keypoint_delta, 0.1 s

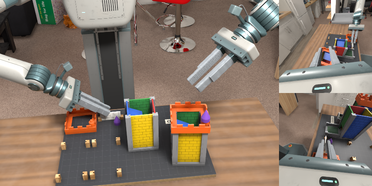R -153 697 903, 79 61 7, 8 0 -100, 13. L 132 485 734, -74 58 -34, -42 -1 91, 30. Camera 753, -3 57 82, 100 5 0

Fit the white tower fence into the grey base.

R504508500500500500500500500 L500500500500500501500500501
